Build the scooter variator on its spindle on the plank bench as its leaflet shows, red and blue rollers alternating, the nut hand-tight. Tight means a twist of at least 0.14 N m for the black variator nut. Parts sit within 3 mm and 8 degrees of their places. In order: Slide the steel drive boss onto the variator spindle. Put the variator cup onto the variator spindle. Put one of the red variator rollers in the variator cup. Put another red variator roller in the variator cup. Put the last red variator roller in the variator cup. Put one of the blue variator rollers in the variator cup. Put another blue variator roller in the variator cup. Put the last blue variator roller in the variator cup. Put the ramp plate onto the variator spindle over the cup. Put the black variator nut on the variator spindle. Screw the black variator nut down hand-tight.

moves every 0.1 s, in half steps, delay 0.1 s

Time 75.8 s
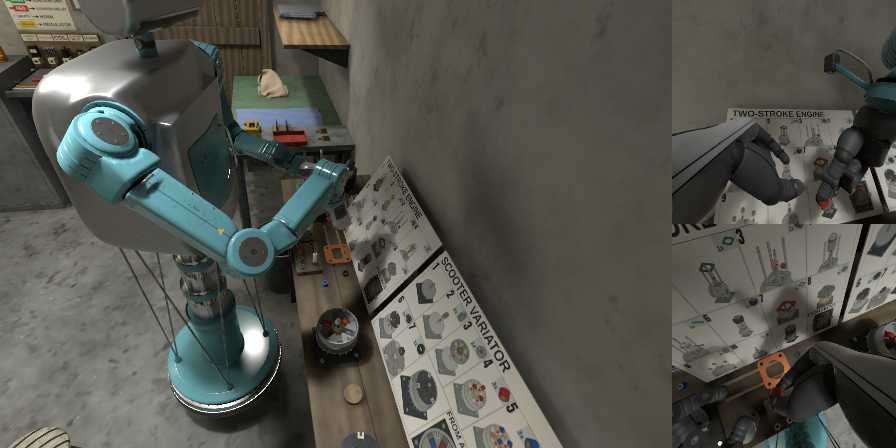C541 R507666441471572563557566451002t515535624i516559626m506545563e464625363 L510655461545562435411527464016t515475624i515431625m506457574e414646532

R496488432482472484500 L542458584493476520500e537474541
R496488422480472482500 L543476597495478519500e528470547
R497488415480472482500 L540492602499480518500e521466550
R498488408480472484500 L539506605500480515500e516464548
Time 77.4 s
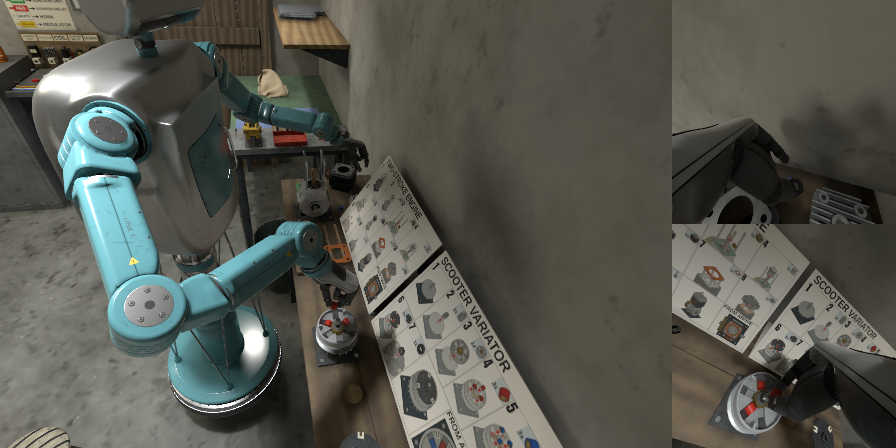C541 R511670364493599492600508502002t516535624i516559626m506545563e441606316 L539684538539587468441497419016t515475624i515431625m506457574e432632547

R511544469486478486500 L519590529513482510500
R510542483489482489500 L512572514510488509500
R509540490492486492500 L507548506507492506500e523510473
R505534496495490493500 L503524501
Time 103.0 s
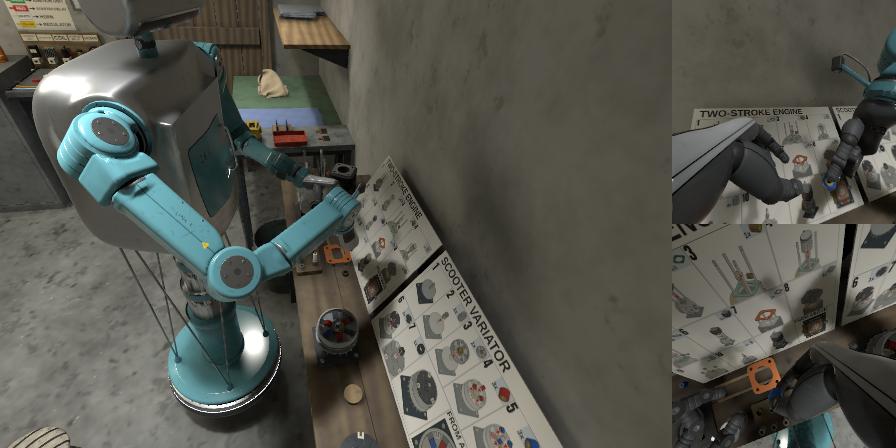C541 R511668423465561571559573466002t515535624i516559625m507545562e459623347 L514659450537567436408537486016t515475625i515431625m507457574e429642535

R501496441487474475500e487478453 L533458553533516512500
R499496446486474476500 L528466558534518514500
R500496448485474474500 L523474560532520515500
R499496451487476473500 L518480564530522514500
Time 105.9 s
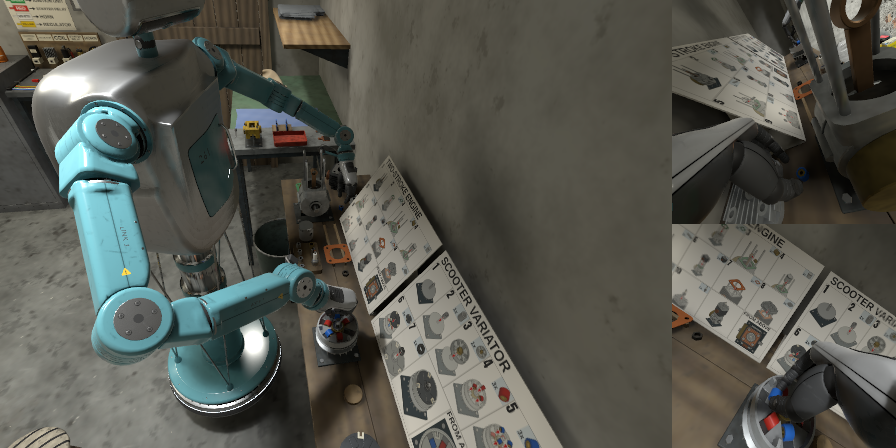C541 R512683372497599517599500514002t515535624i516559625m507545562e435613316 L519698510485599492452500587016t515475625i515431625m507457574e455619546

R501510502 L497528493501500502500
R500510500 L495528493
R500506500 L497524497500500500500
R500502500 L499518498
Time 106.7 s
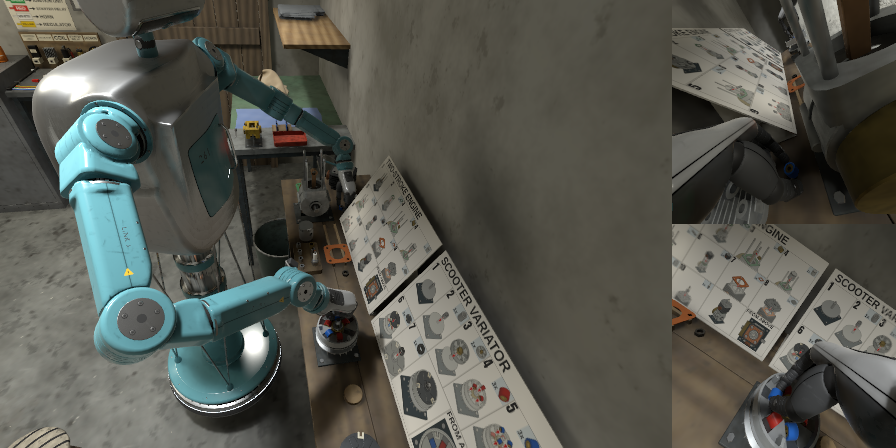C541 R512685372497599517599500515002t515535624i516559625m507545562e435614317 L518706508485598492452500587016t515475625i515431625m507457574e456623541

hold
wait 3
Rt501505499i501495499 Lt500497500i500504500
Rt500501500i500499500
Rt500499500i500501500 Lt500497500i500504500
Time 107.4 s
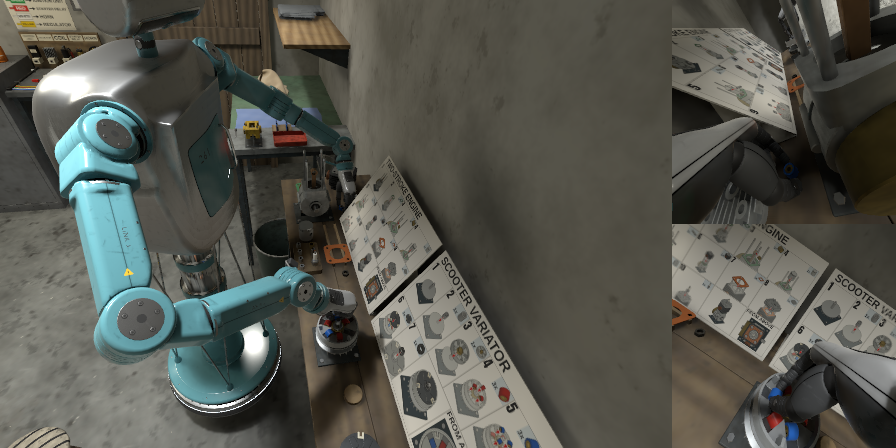C541 R512685372497599517599500515003t515535624i516560626m507545562e435614317 L518706508485598492452500587012t515472624i515434625m507457574e456623542

Rt500498500i500501500 Lt500497500i500504500
Rt500498500i500502500 Lt500497500i500504500
Li500504500
Rt500498500 Lt500497500i501505500
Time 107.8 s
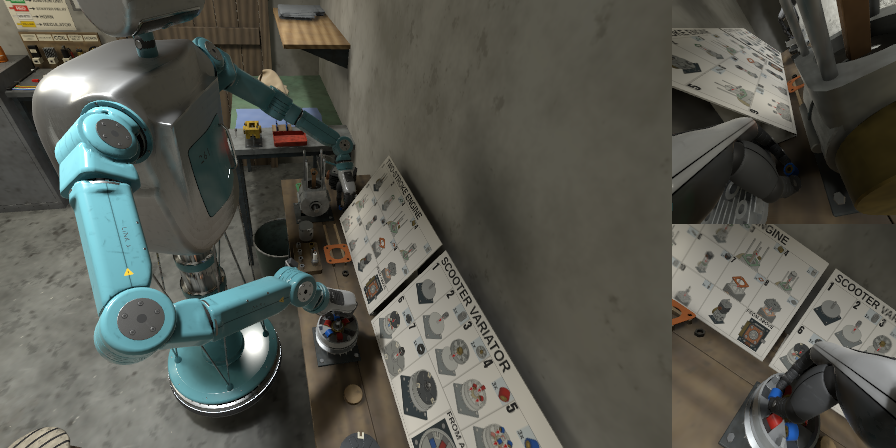C541 R512685372497599517599500515006t515533624i516562626m507545562e435614317 L518706508485598492452500587007t515469624i515438625m507457574e456623542

Lt500497500i501505500
Lt500499500i500502499
Lt500495499i500505498m500500499
Lt501491497i501509497m500500497
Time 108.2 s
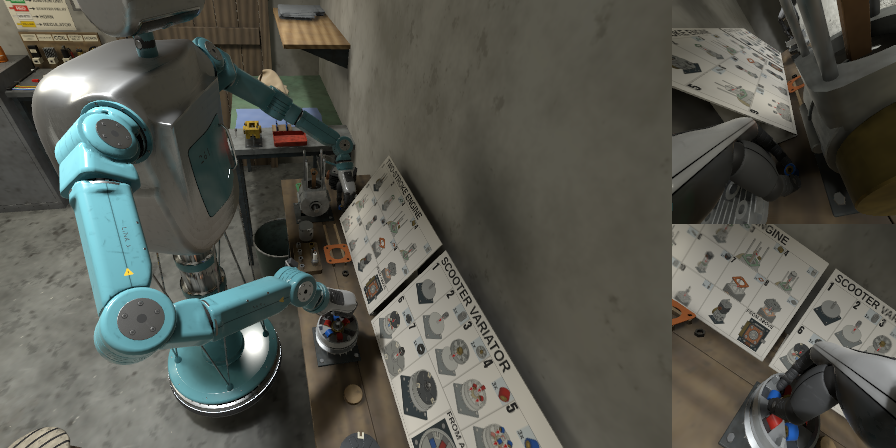C541 R512685372497599517599500515007t515532624i516562626m507545562e435614317 L518706508485598492452500587006t515469624i516440625m507457573e456623542

Lt501490497
Lt501490497i502509497m500500497
Li502510497m500500497
Rt499499499 Lm500500497
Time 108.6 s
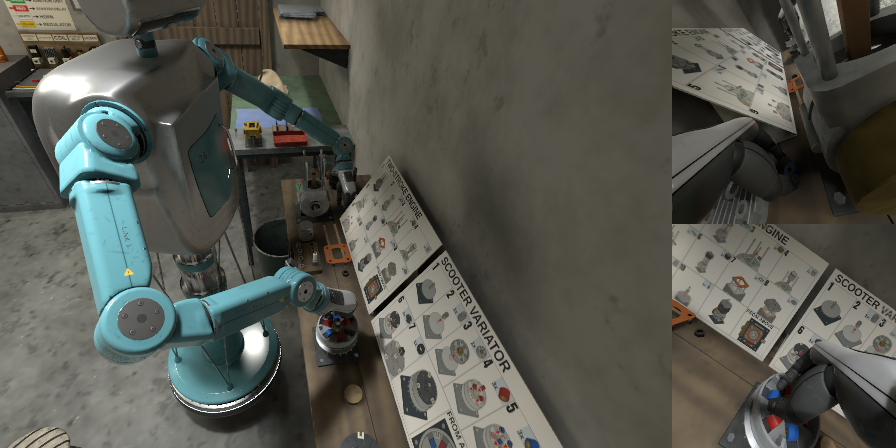C541 R512685372497599517599500515007t515532624i516562626m507545562e435614317 L518706508485598492452500587004t515468624i516440625m507456570e456623542

Lm500500497
hold
Rt499499500 Lm500500497
hold
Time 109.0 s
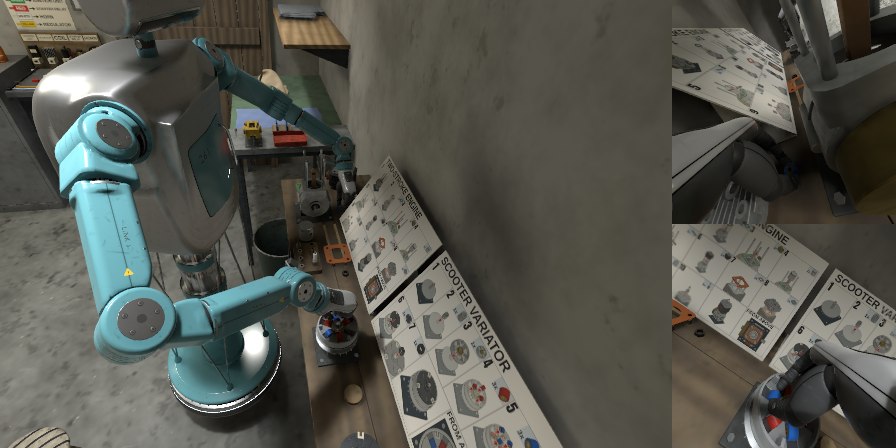C541 R512685372497599517599500515007t515532623i516562626m507545562e435614317 L518706508485598492452500587004t515468624i516440625m507456566e456623542

Rt499499501
R499494498 L500494500i501509497m500500497
R499486498 L500486500
R502474504501502502500 L498468501
R504464514502506506500m500500502 L494450500m500499499
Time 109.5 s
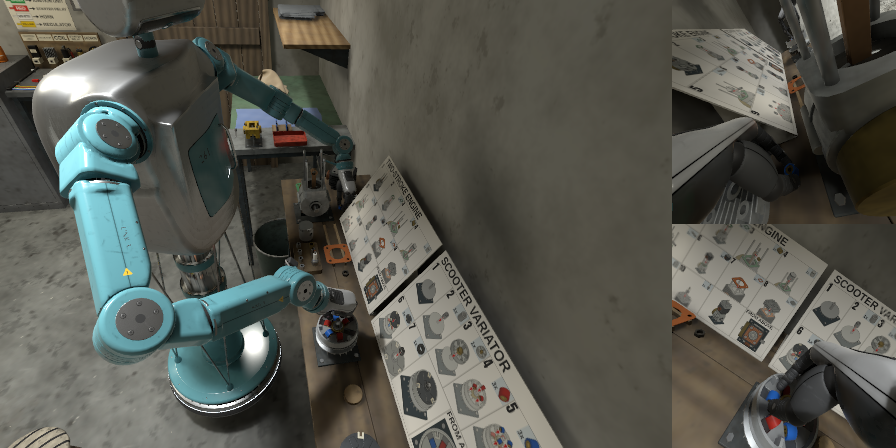C541 R512684372497599517599500515008t514531624i516562626m507545562e435612316 L518704508485598492452500587004t515468624i516440625m507456563e456621544

R504456535507512512500t501500500m500499507 L488426498500498500500e482456551
R505456554510518520500m500499505 L484410494500496500500e478446557
R507460564512522523500i500501499m500499508 L484400487501490502500e477442555
R508464566513526525500 L484398478499482503500e476444547
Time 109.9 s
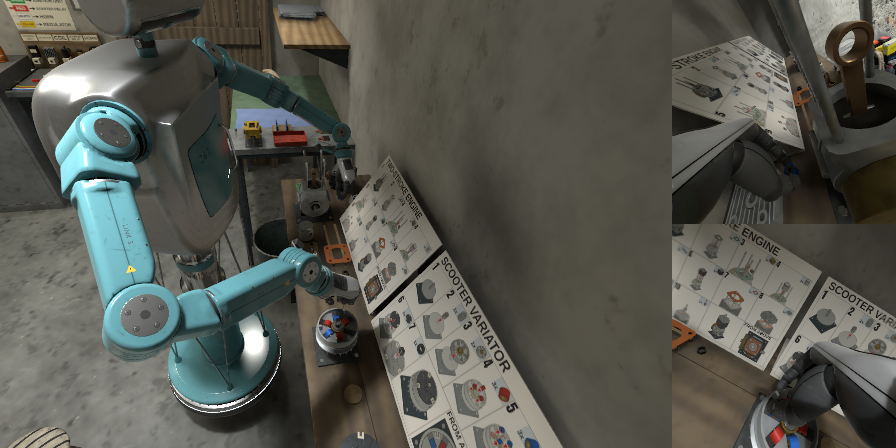C541 R512675380489597523599510505008t515531624i516563626m507544568e442613319 L516688507485599492450499586005t515468624i516440625m507455563e451611555

R506470567513528525500i499501500m500500505 L494398464499474503500
R507474564513528525500 L502404452498468501500
R506480560513526527500m500500502 L509416438497464499500
R506484556513526527500 L516426428495462498500
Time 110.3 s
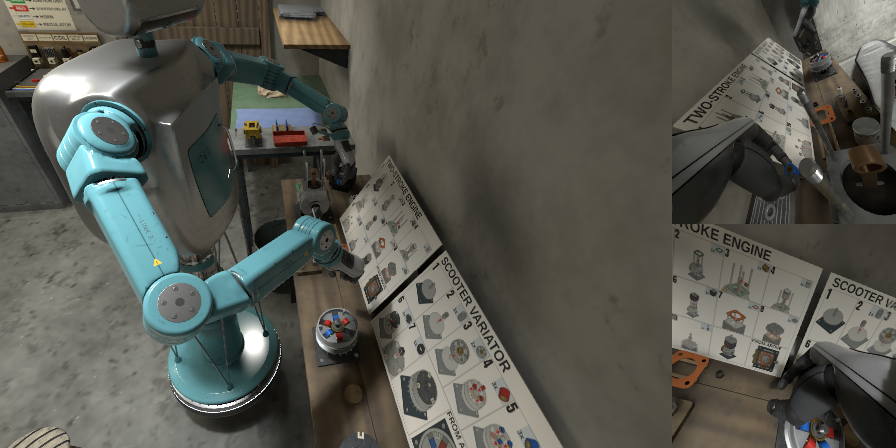C541 R513669394478591535595528488008t515531624i515564625m507543573e451615328 L515667499487599490434499575005t515468624i516440625m507455563e449602560

R506488552513528525500 L520438418491462495500
R506492550513528525500 L522450408488462492500
R505496548513528525500 L522466402485464491500
R504498546514528524500e524506536 L519480401481466491500
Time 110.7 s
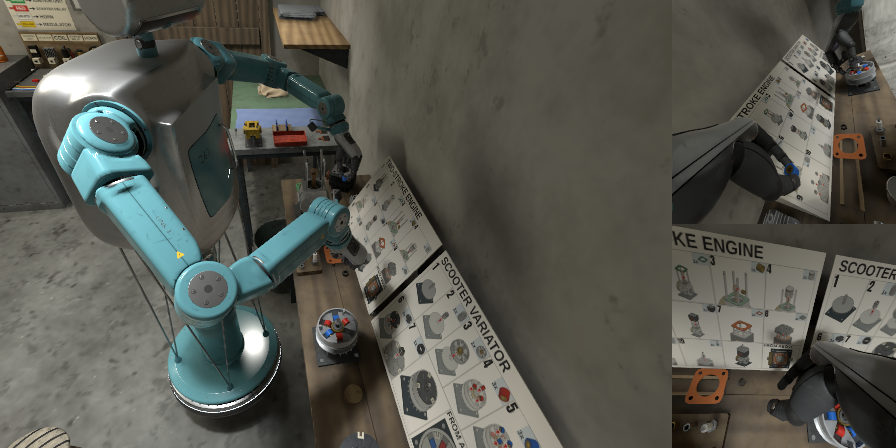C541 R514666406469582548584547473008t515531624i515564626m507543574e457618337 L520655481495598481416506555005t515468624i516440625m507455563e454605556

R501500543514528524500 L511496402478468488500
R500502541513528525500 L504506405475470487500t502490497
R499506539513528525500 L491520411472472486500
R498506538514528522500 L481532419472476486500
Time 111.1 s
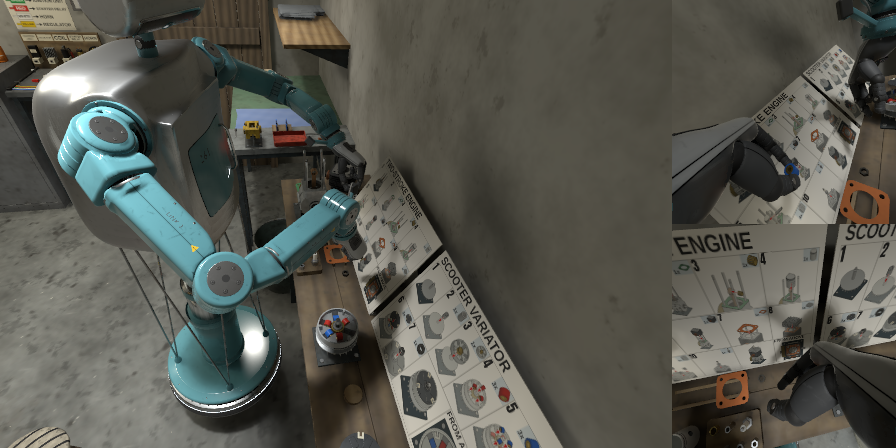C541 R514666416467569564565566462008t515531624i515564626m507543574e460620344 L522655458510593464407522530005t516468624i516440625m507455563e456619546

R496506538514528522500 L473538431472480486500
R493504540514528522500 L467540442474482489500e447578455
R492502538516528522500 L463540457479486491500
R489502537515526520500 L463536468484492494500
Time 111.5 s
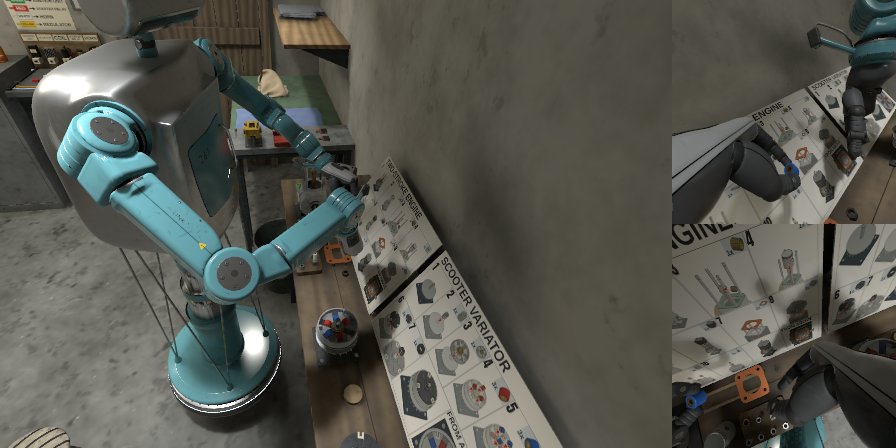C541 R513666425471557577545579459008t515531624i515564626m507543574e461623349 L516663445523583450407533513005t516468624i516440625m507455563e446635536

R491500530511520517500 L467530477487494495500
R492498523507514512500 L471526482490496496500
L477522486492498497500
R498500505501502502500 L483514490495498498500
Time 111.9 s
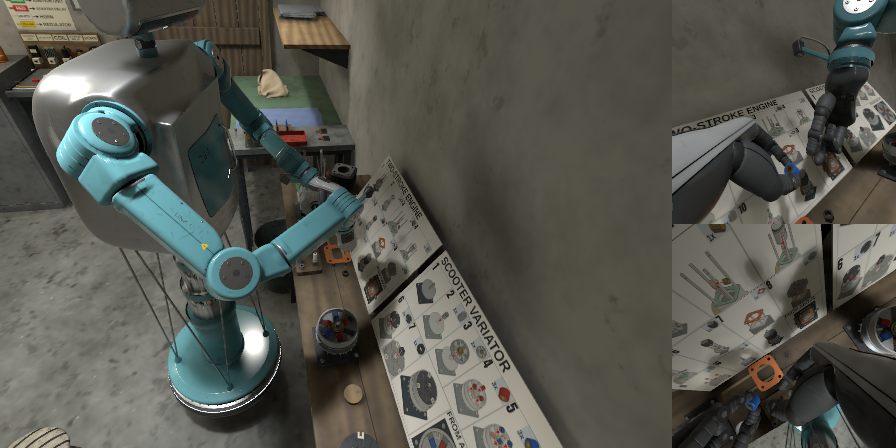C541 R512666430475550583533585459008t515531624i515564626m507543574e460625352 L510668441526579444407536508005t516468624i516440625m507455563e437642532

R500500500 L491508495
hold
hold
hold
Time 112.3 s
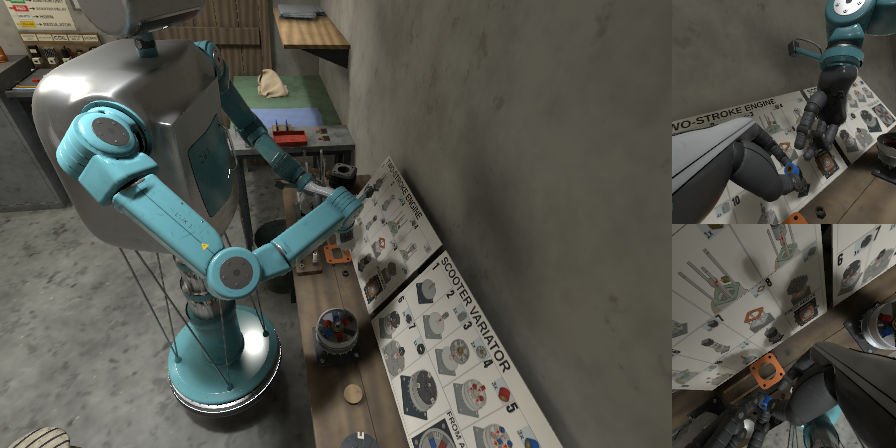C541 R512666430475549583533585459008t515531624i515564626m507543574e460625352 L509669440527578444407537507005t516468624i516440625m507455563e435643531

hold
R498502505500502500500t500495500i500504500
R496504512498502501500
R493508520496502502500
R494510522496502502500i500502500
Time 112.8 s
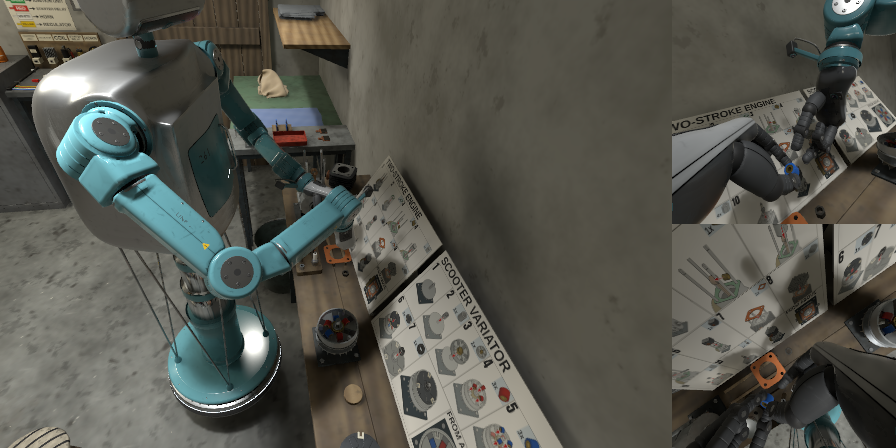C541 R511667432476550583532585458014t515526624i515567626m507543574e461626353 L509669440527578444407537507005t516468624i516440625m507455563e435643531

R493510520
R494510518
R496508510
R499506507
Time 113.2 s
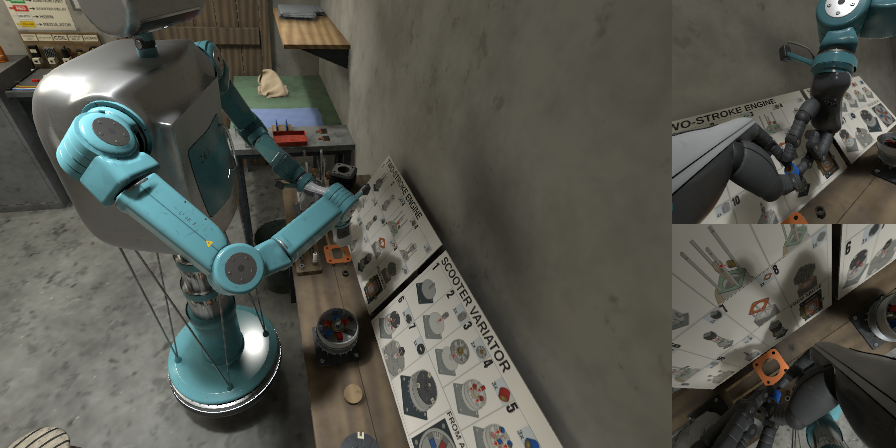C541 R510669436476551583531585457015t515526624i515568626m507543574e461627356 L509669440527578444407537507005t516468624i516440625m507455563e435643531

R500502504
hold
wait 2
Rt500504500i500495500
hold
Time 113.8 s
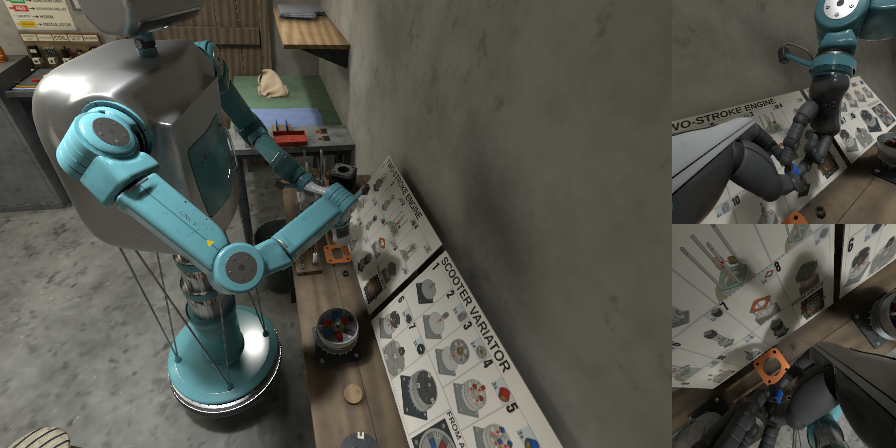C541 R510669436476551583531585457014t515526624i515568626m507543574e461627356 L509669440527578444407537507005t516468624i516440625m507455563e435643531

Rt500504500i500494500
Rt500504500i500494500
Ri501494500
Rt500503500i501494500
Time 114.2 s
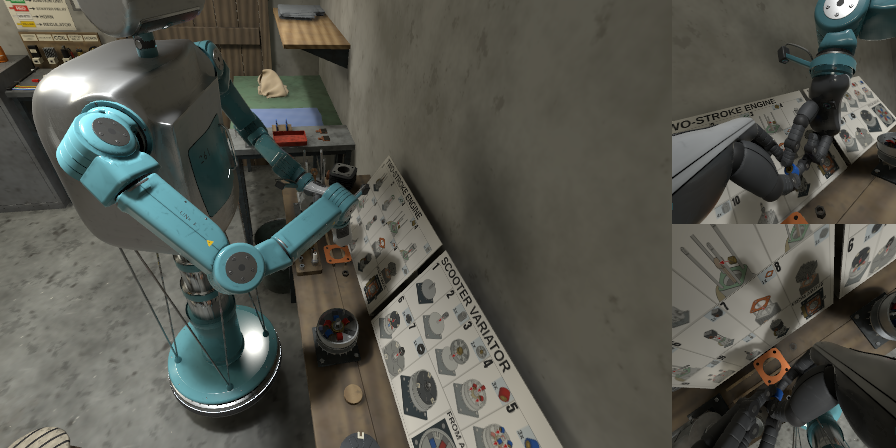C541 R510669436476551583531585457006t515531624i515561626m507543574e461627356 L509669440527578444407537507005t516468624i516440625m507455563e435643531

Rt500503500i500499499
Rt500503500i500500499
Rt500504500
Rt500501500i501493499
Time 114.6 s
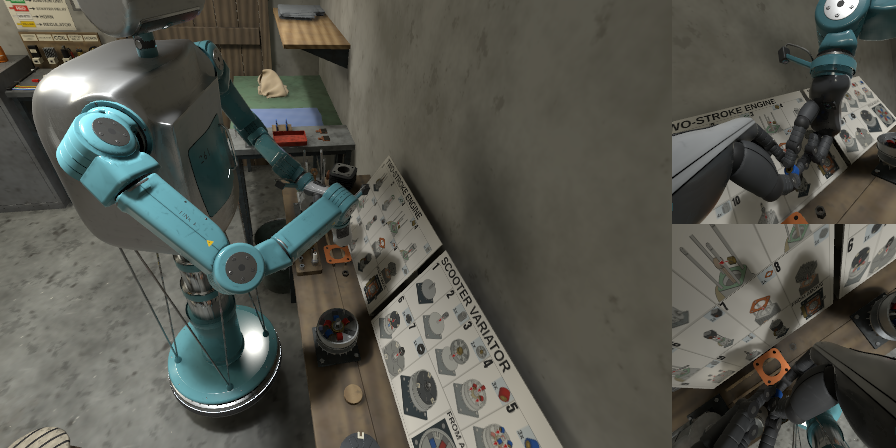C541 R510669436476551583531585457003t515534624i516561626m507543574e461627356 L509669440527578444407537507005t516468624i516440625m507455563e435643531

Rt500504498i501489497m500500498
Rt500508497i502485496m500500497
Rt501509497i502487496m500500497
Rm500500497
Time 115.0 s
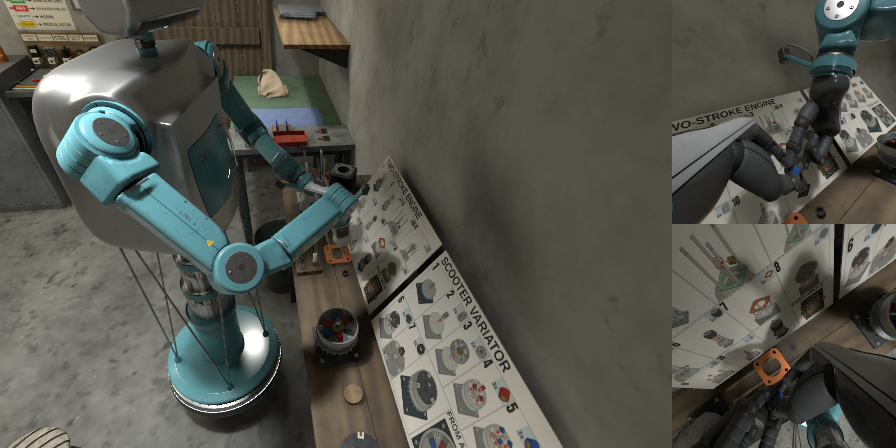C541 R510669436476551583531585457002t515534624i516558626m507543571e461627356 L509669440527578443407537507005t516468624i516440625m507455563e435643531

Ri502489496m500500497
Rm500500497
Rm500500497
Lt501493499i501507498
Rm500500497 Lt500498499i500503499
